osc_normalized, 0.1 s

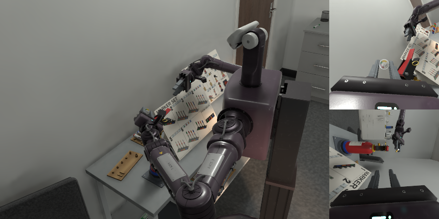R 445 -200 346, 19 97 -14, -8 15 98, 27. L 452 99 404, 53 -85 -6, -64 -36 -68, 27. Base. Camera -82 1002 1084, 37 -75 -54, -91 -41 -7

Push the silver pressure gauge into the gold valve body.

[0.000, 0.000, 0.000, 0.000, 0.000, 0.000, 0.51, -0.096, 0.058, -0.093, -0.012, -0.111, 0.038, 1.00, 0.000, 0.000, 0.000]
